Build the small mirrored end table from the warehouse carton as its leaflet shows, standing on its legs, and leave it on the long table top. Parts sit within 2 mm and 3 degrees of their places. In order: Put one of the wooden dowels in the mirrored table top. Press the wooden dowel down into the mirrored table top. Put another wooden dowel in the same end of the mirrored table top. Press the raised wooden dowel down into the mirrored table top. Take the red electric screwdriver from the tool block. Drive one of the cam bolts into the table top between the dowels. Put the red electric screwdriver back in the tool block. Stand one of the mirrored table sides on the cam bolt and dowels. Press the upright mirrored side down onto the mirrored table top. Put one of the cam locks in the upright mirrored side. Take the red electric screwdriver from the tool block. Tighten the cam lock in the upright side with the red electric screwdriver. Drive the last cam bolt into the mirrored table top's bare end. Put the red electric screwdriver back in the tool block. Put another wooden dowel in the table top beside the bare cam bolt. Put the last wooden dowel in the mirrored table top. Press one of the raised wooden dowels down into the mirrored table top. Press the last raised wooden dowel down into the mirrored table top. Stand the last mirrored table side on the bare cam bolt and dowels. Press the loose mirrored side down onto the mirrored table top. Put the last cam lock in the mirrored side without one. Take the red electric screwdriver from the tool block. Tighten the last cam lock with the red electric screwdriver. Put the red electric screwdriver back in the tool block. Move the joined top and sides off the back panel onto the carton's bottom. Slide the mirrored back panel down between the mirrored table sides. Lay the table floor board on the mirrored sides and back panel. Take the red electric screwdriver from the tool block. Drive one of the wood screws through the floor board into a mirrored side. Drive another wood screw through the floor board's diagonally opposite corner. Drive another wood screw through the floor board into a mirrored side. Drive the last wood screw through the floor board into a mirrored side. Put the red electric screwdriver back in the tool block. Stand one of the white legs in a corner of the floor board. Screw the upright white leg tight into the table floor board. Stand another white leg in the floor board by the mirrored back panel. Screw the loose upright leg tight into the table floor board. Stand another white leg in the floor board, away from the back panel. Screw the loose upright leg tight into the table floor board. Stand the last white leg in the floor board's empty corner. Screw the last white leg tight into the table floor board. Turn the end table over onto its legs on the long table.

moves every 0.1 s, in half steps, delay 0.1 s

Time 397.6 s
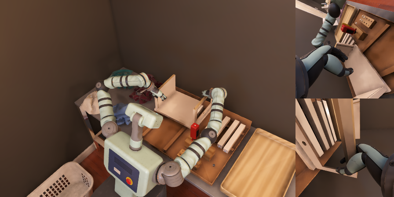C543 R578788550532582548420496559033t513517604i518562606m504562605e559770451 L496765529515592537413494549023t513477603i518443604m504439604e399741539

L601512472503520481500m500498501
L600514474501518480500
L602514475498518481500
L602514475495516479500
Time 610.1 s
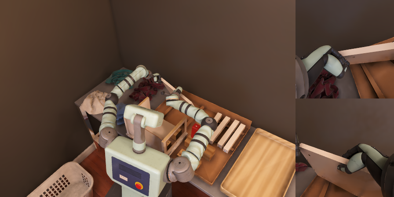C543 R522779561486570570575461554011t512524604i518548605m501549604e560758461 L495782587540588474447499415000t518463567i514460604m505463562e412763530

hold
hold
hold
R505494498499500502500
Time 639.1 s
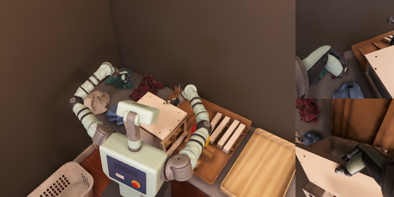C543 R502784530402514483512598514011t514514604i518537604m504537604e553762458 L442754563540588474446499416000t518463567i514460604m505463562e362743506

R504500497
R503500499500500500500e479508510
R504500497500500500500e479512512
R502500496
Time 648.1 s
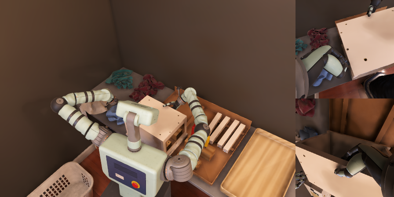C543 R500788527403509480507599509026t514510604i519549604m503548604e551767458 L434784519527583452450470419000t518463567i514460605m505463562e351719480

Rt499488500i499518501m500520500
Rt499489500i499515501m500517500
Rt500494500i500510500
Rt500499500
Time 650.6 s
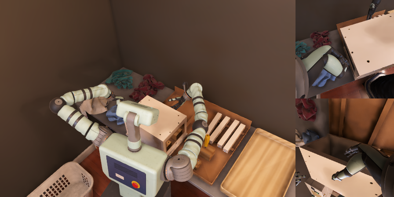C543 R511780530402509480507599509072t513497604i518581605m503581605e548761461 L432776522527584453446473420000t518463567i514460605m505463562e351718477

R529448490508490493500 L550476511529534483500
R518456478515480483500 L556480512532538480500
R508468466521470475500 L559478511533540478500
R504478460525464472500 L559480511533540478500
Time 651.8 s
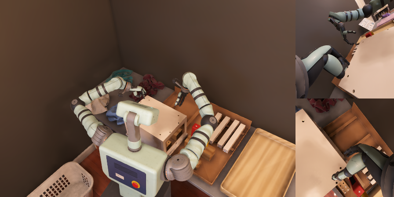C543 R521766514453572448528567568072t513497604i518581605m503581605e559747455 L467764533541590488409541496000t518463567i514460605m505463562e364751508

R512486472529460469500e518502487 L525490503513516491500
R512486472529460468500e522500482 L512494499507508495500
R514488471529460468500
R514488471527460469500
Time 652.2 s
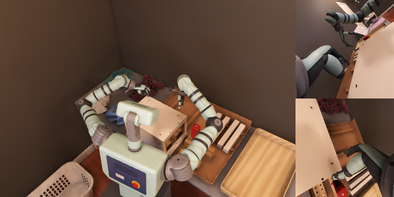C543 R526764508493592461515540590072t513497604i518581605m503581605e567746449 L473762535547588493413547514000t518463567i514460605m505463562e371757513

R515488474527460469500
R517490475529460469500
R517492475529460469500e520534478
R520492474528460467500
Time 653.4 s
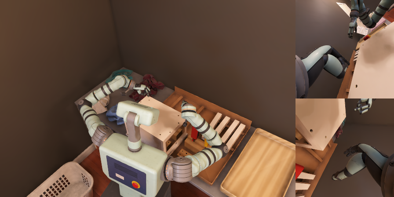C543 R540760497555569547440493580072t513497604i518581605m503581605e572784434 L473762535547588493413547513000t518463567i514460605m505463562e371757513

R536496491529462468500e473582451
R537498494528462467500e473570451
R537496498526464470500
R530496499521474479500
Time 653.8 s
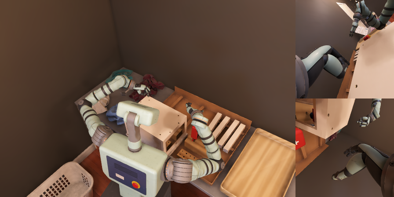C543 R548758496550542575418496557072t513497604i518581605m503581605e566801423 L473762535547588493413547513000t518463567i514460605m505463562e371757513

R521498499514484485500
R509498500507492490500
R503496499
hold
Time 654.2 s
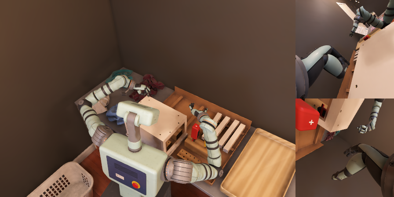C543 R553758497543528586410500544072t513497604i518581605m503581605e564807418 L473762535547588493413547513000t518463567i514460605m505463562e371757513

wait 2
R499498497
hold
R498498499 L500498500
R498498499
hold
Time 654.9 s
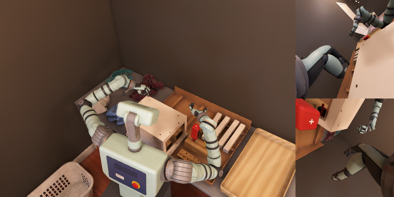C543 R553758497543527586410500545072t513497604i518581605m503581605e564807418 L473762535547588493413547513000t518463567i514460605m505463562e371757513

R499498497
hold
B499501499
B494506493
B485517481
B475528469
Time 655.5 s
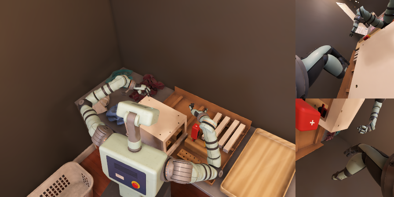C543 R553759496544528586411500545072t513497604i518581605m503581605e563807416 L474763535546588492413547514000t518463567i514460605m505463562e370757513

B467535460
B464539456
B465539456
B469534462
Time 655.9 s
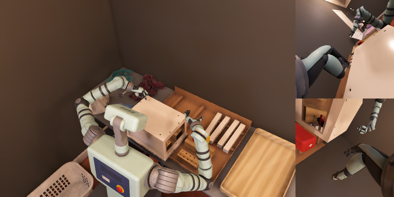C543 R542757479553527580416500555072t513497604i518581605m503581605e545807400 L468762526546588488415547524000t518463567i514460605m505463562e364757517

B476525471
B487514483
hold
hold
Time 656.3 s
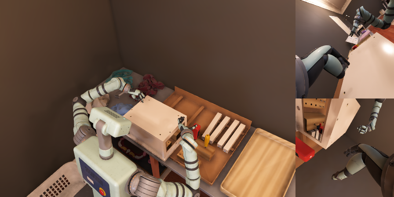C543 R533757468560527575422501562072t513497604i518581605m503581605e529807388 L464762522545588483418548531000t518463567i514460605m505463562e361757521

hold
hold
hold
hold
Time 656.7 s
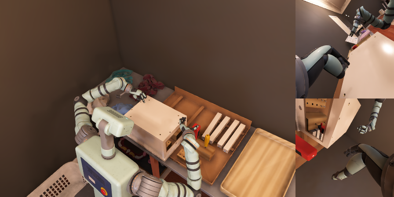C543 R535758468560528575422500562072t513497604i518581605m503581605e529807388 L466762522544588483418547531000t518463567i514460605m505463562e361757521

hold
hold
hold
hold
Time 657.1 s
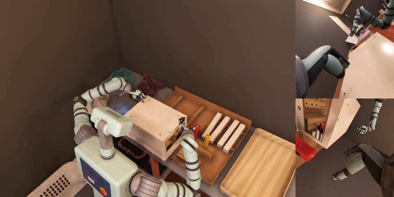C543 R535758468560527575422500562072t513497604i518581605m503581605e529807388 L465762522544588483418547531000t518463567i514460605m505463562e361757521

R497488496e528472462 L497490496e508510502
R496472496e568410400 L496474496e516516499
R498462495e575356372 L498460495e521510495
R499462493e555340384 L501460494e521500493
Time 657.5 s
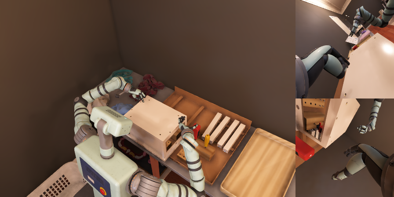C543 R534755468560527575422501563072t513497604i518581605m503581605e537798378 L465760522544588483418547531000t518463567i514460605m505463562e362758521

R500474496e535354410 L499474497e519502494
R502492501e524386438 L501494503e515512496
R503502504e512440470 Le511512501
hold
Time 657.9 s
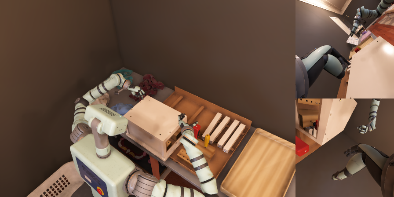C543 R534750467561527575422501563072t513497604i518581605m503581605e546767358 L465754521544588483418548531000t518463567i514460605m505463562e365759520

hold
hold
hold
hold
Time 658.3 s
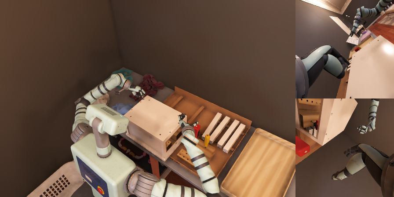C543 R535751468560527575422500562072t513497604i518581605m503581605e546764357 L466755521544588483418547531000t518463567i514460605m505463562e365760520

hold
hold
hold
R499514497 L509504487
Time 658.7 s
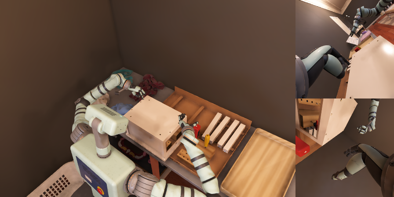C543 R535751468560527575422500562072t513497604i518581605m503581605e546764357 L466755521544588483418547531000t518463567i514460605m505463562e366760520

R497536496 L525512472
R497564496 L546522456
R500590496 L562530442
R500604496 L570534434
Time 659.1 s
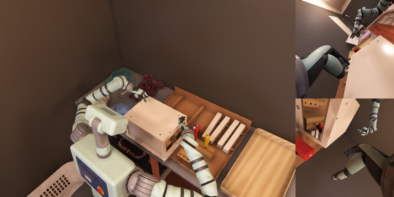C543 R535759467560527575422500562072t513497604i518581605m503581605e544770355 L471758516544588483418547531000t518463567i514460605m505463562e369762520

R497608496 L568534435
R496606498e456572485 L552526450
R499600502 L532514467
R507580512500502500500 L512506484
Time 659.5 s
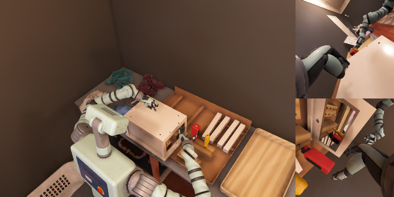C543 R535786467560527575422500562072t513497604i518581605m503581605e534789350 L487766503544588483417547531000t518463567i514460605m505463562e382766521

R514556521 L503500495
R516532521 L498498499
R513512518
R507500508
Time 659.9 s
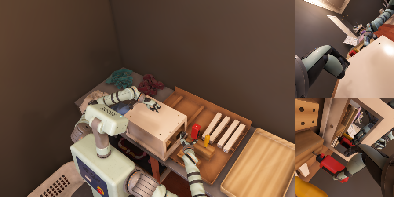C543 R538797471561527575422500563072t513497604i518581605m503581605e532792352 L488767502544588483418547531000t518463567i514460605m505463562e383767521

R502496501
hold
hold
hold
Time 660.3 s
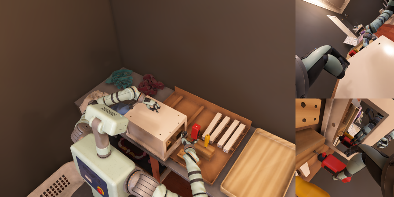C543 R539797472561527575422500563072t513497604i518581605m503581605e533791353 L488767502544588483418547531000t518463567i514460605m505463562e383767521

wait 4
R498496499
hold
R498496499
hold
R501498503
R508500511
R518506522500498500500
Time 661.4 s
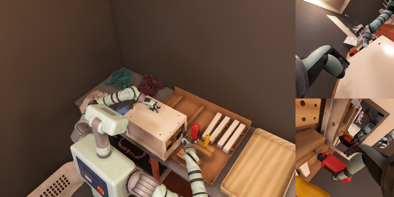C543 R539797473561527575422500563072t513497604i518581605m503581605e533791354 L488767502544588483418547531000t518463567i514460605m505463562e383767521

R528510534
R532512538500498500500
R530512539
R526508533500498500500
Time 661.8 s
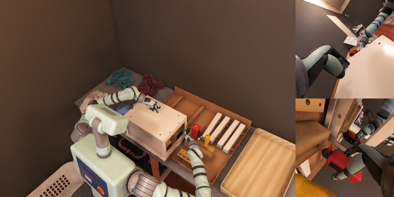C543 R546800481560527576421500562072t513497604i518581605m503581605e537787360 L488767502544588483418547531000t518463567i514460605m505463562e383767521

R521506526
R515504519
R510502512
R505500507
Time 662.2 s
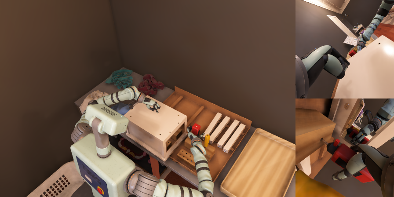C543 R551802487559527576421500561072t513497604i518581605m503581605e541783367 L488767502544588483418547531000t518463567i514460605m505463562e382767521

hold
hold
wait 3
Rt500506500i500494500m500495500
hold
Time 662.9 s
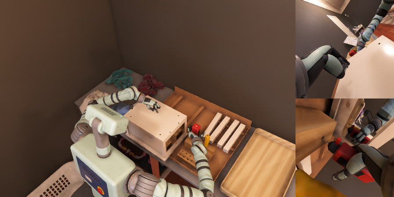C543 R551803488559527576421500561072t513497604i518581605m503581605e541782368 L488767502544588483418547531000t518463567i514460605m505463562e382767521

Ri500495500m500495500
Rt500505500i500495500m500495500
Rt500505500i500494500m500495500
Rt500505500m500495500
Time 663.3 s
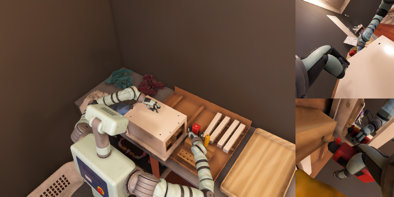C543 R551803488559527576421500561057t513504604i518574605m503575605e541782368 L488767502544588483418547531000t518463567i514460605m505463562e382767521

Rt500505500i500495500m500495500
Rt500505500i500495500m500495500
Rt500504500i500495500m500495500
Rt500504500i500495500m500495500
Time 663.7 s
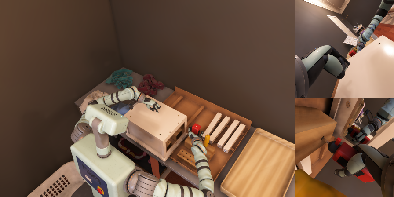C543 R551803488559527576421500561044t513511604i518566605m503568605e541782368 L488767502544588483418547531000t518463567i514460605m505463562e382767521

Rt500504500i500495500m500495500
Rt500504500i500495500m500495500
Rt500504500i500495500m500495500
Rt500504500i500495500m500495500
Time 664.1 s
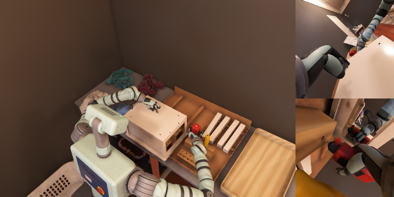C543 R551803488559527576421500561035t513514604i518561605m503562605e541782368 L488767502544588483418547531000t518463567i514460605m505463562e382767521

Rt500504500i500501500m500495500
Rt500499500m500495500
Rm500495500
Rm500495500
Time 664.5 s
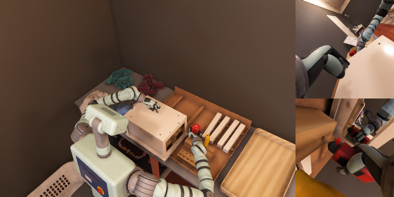C543 R551803488559527576421500561030t513516605i518561605m503556605e541782368 L488767502544588483418547531000t518463567i514460605m505463562e382767521

Rm500495500
Rm500495500
Rm500495500
Rm500495500
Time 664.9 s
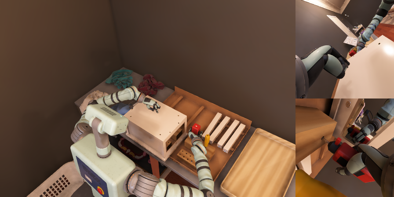C543 R551803488559527576421500561028t513515604i518562605m503550605e541782368 L488767502544588483418547531000t518463567i514460605m505463562e382767521

Rm500495500
Rm500495500
Rt500512498i500493499m500497498
Rt503533489i499479494m501491494
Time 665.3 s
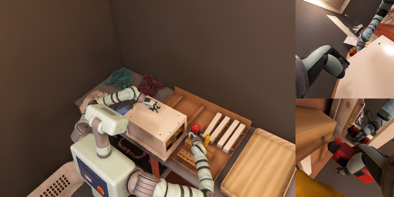C543 R551803488559527576421500561026t513515604i518561605m503546606e541782368 L488767502544588483418547531000t518463567i514460605m505463562e382767521

Rt506547474i499469486m501485489
Rt507544472i499471485m501483489
Rt506540475i499474487
Rt505538477i499476489m501487494
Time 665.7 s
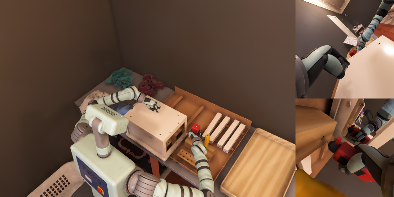C543 R551803488559527576421500561007t514527601i517552602m504542601e541782368 L488767502544588483418547531000t518463567i514460605m505463562e382767521

Rm501488494
Rt506539475m501489494
hold
Rt501521494i499483495m501492490
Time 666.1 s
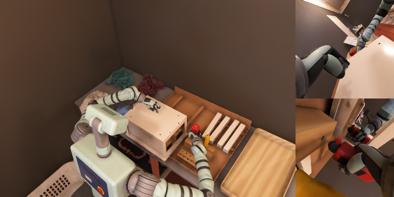C543 R551803488559527576421500561008t513525602i518552602m503541601e541782368 L488767502544588483418547531000t518463567i514460605m505463562e382767521

Rt498513501i498477486m501485485
Rm501486488
Rt499518499i498478487m501489492
hold
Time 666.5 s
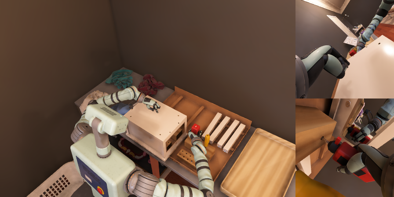C543 R551803488559527576421500561013t511518605i519549600m504539596e541782368 L488767502544588483418547531000t518463567i514460605m505463562e382767521

Rm500488491
Rt501522496
Rt501523496
hold
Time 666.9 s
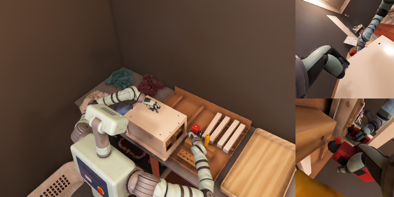C543 R551803488559527576421500561013t511519606i519550600m504539597e541782368 L488767502544588483418547531000t518463567i514460605m505463562e382767521

hold
hold
R499492497
R497486496
R497474496
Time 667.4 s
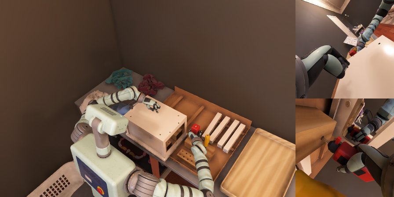C543 R551802488559527576421500561013t512519606i519550600m504540597e541782368 L488767502544588483418547531000t518463567i514460605m505463562e382767521

R497462496
R496454498e509484504
R496450498
R496442496
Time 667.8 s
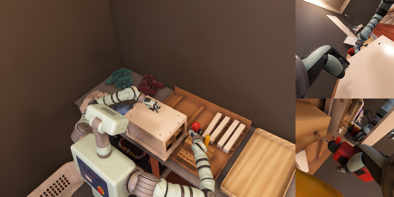C543 R551796488559527576421500561013t512519606i519550600m504540597e542780368 L488767502544588483418547531000t518463567i514460605m505463562e382767521

R495438491
R491438478
R486440460498502499500
R482450437500504500500
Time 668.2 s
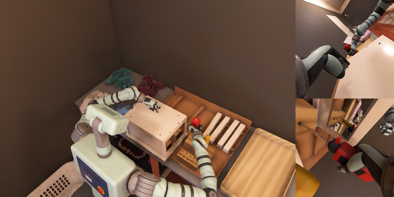C543 R550782484559527576421500562013t512519606i519550600m504540597e544774363 L488767502544588483418547531000t518463567i514460605m505463562e382767521

R478466418500506500500
R476486410498506499500e482500420
R476506410498506499500
R479524420499506497500
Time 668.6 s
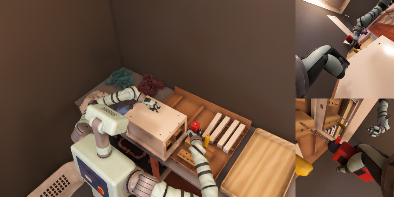C543 R547777469562527574424501564013t512519606i519550600m504540597e542773350 L488767502544588483418547531000t518463567i514460605m505463562e382767521

R483534436
R489538459500502500500
R494536477500502500500
R496526489
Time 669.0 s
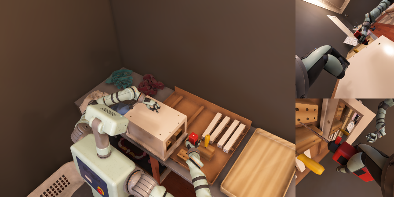C543 R543784455564526572425502566013t512519606i519550600m504540597e536775336 L488767502544588483418547531000t518463567i514460605m505463562e383767521

R497516496
R496506498
hold
hold
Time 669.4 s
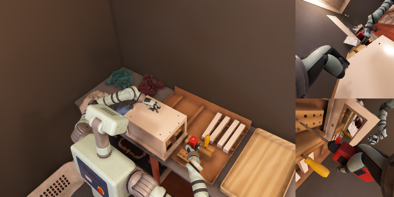C543 R543789454565526572426502567013t512519606i519550600m504540597e533778335 L488767502544588483418547531000t518463567i514460605m505463562e383767521

hold
hold
R497500501
R496504503
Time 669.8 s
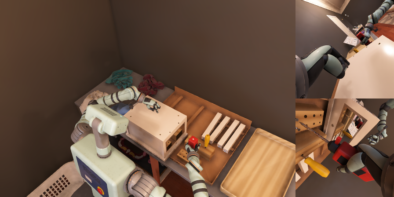C543 R543789454565526571426502567013t512519606i519550600m504540597e533778335 L488767502544588483418547531000t518463567i514460605m505463562e383767521

R496504503
R496504503
R496502500
R496500498
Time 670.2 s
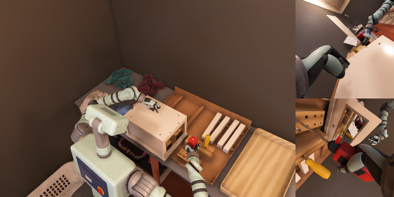C543 R543791455565526571426502567013t512519606i519550600m504540597e533780335 L488767502544588483418547531000t518463567i514460605m505463562e383767521

R498502499
R498504499
R496502498
R496500498
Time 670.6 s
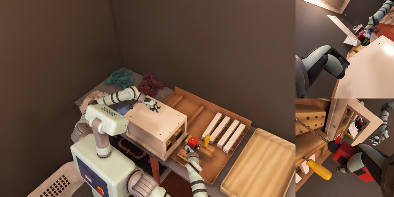C543 R543792455565526571426502567013t512519606i519550600m504540597e533781335 L488767502544588483418547531000t518463567i514460605m505463562e383767521

hold
R498498499
hold
hold
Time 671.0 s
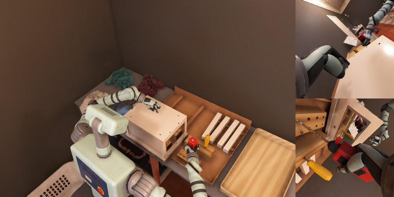C543 R543793455565526571426502567013t511519606i519550600m504540597e533781335 L488767502544588483418547531000t518463567i514460605m505463562e383767521

hold
R498492499
R498486499
R496480498
